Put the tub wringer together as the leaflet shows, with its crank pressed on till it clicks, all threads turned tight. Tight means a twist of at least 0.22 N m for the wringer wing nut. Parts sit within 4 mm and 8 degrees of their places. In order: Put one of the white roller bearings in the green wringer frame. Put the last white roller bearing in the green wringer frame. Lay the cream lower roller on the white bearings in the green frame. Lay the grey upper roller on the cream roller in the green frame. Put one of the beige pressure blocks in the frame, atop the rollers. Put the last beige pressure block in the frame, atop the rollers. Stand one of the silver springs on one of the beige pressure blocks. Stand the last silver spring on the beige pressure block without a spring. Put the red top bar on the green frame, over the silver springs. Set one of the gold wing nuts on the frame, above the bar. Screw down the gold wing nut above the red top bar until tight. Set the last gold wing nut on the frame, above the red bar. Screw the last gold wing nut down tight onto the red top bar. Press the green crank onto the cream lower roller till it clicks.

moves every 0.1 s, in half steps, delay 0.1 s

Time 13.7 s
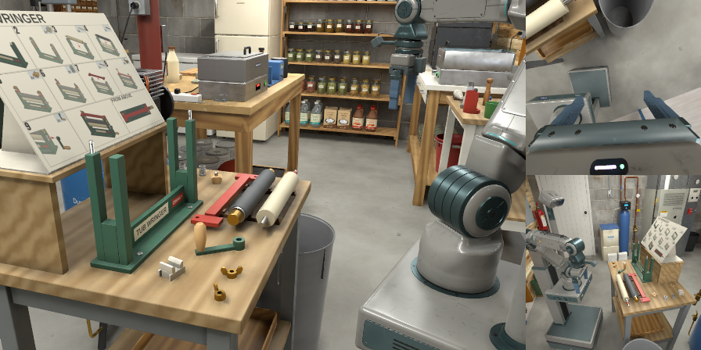C519 R594553532500600500558500581110e645499461

hold
R500494500
R500482500e500482500
R500466500e500464500
R500452500e500452500
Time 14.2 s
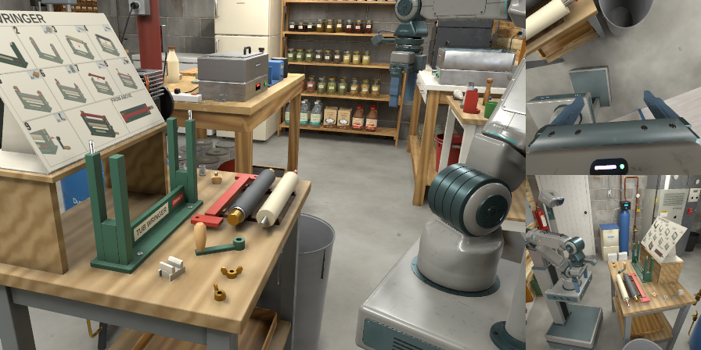C519 R594550532500600500558500581110e645498461

R500444500e498452498
R500446500e498454498
R500454500e500456500
R500458500e500456500
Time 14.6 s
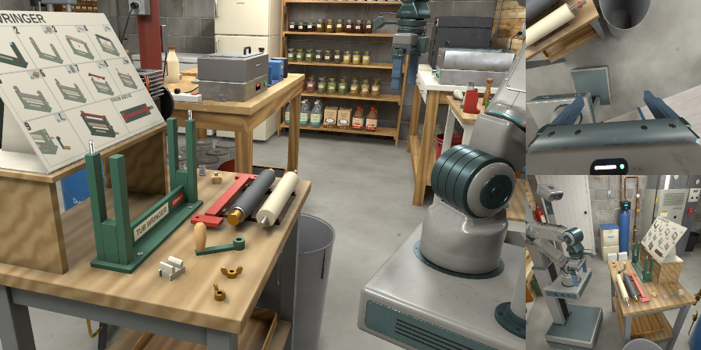C519 R594539532500600500558500581110e645486461

R500458500e500456500
R500460500e502456500
R500470500e504460502
hold
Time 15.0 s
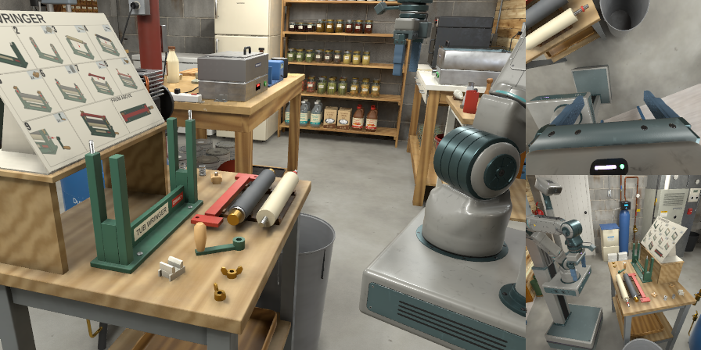C519 R594531532500600500558500581110e645479461

hold
hold
hold
hold
B500500499
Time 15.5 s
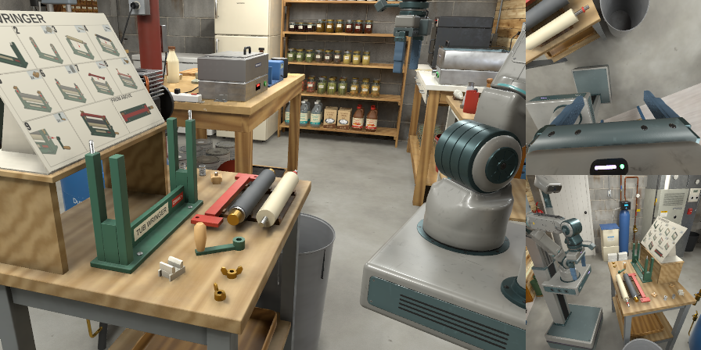C519 R594531532500600500558500581110e645476461

B500500493
B500500481
B500500465
R502500500 B500500452
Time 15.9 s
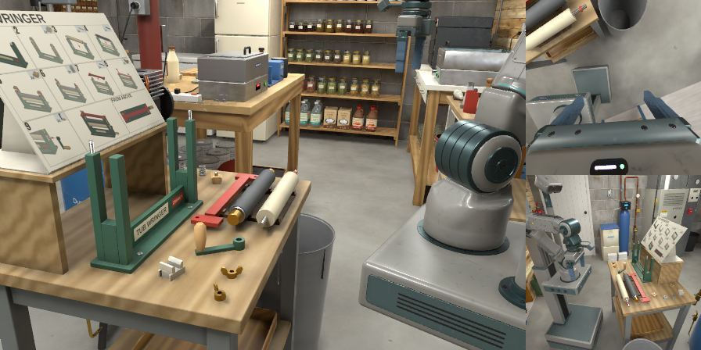C519 R598531532500600500562500579110e646476459

B500500441
R502500500 B500500433
B500500425
B500500420
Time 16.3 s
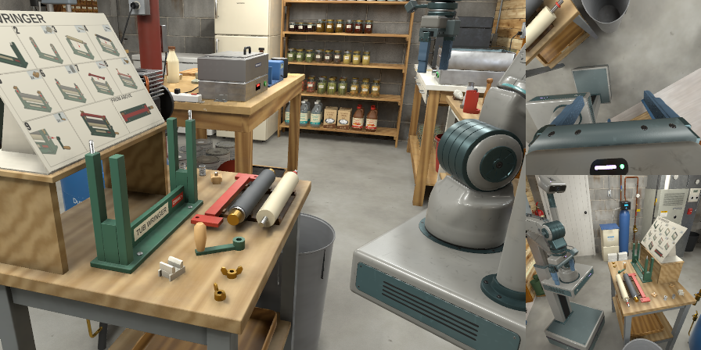C519 R617531533500600499575500566110e651476453

B500500418
B500500418
B500500420
B500500424
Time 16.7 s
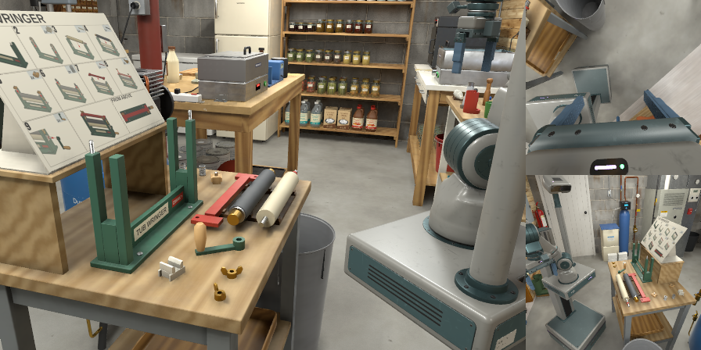C519 R641531530500600499588500547110e656476444

B500500431
B500500441
B500500452
B500500465
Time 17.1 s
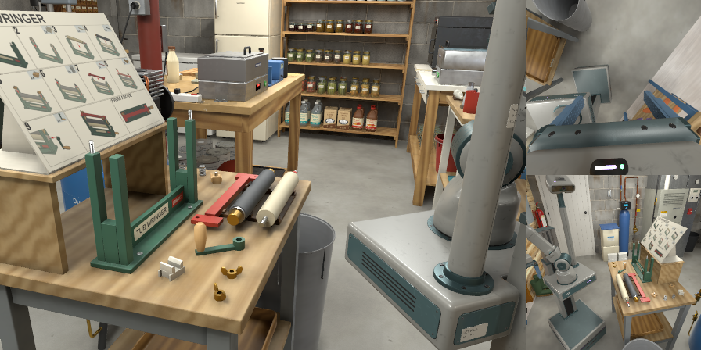C519 R658531523500600499595500531110e658476436

B500500478
hold
R498500502 B502500505
B504500516
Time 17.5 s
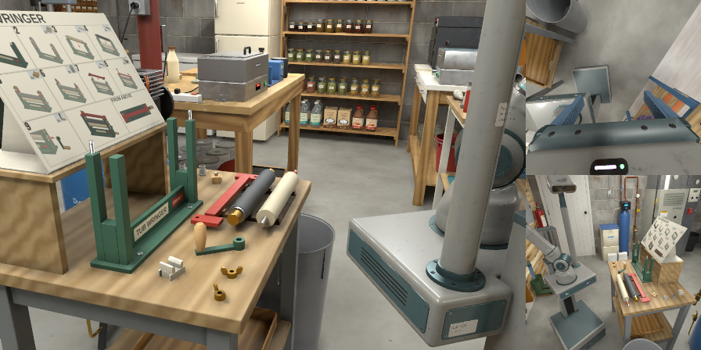C519 R662531521500600500596500527110e658476434

R498500502 B507500528
R498500500 B510500537
R498498500 B512501546
B515501554
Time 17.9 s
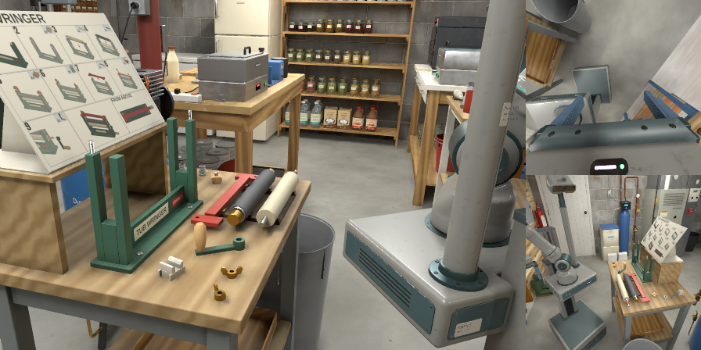C519 R651531529500600500593500537110e656476442

B517501562
R498500500 B519501568
B520501575
B522502580
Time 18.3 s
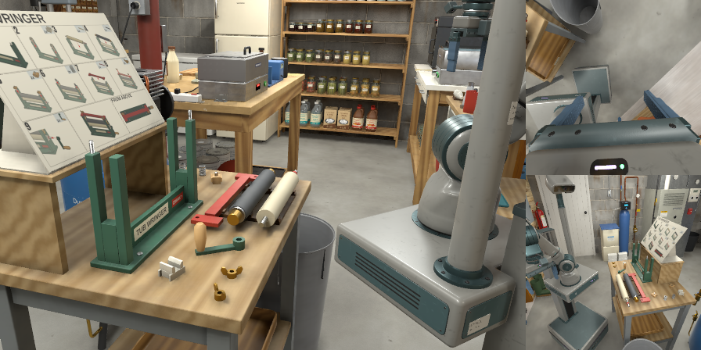C519 R632531540500600499586500551110e652476453

B523502584
B524502587
B524502587
B524502587
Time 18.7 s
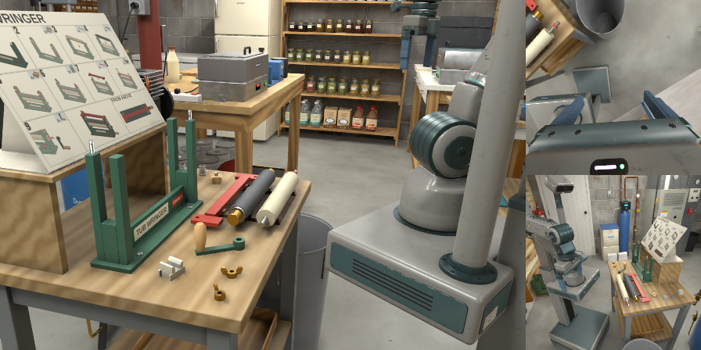C519 R602530550500600499572500570110e642476470

B523502585
B523502583
B522502579
B521502574
